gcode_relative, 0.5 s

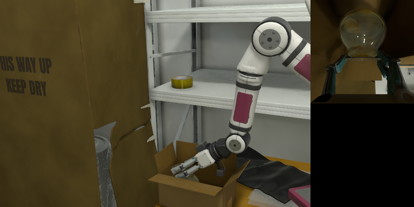R 681 465 127, 55 61 -57, -74 67 0, 83. Camera -443 790 714, 94 -20 -28, -22 -98 -5

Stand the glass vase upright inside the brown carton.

G91 G1 X-0.6 Y-0.2 Z-20.0 A0.0 B0.2 C0.0 S72.9
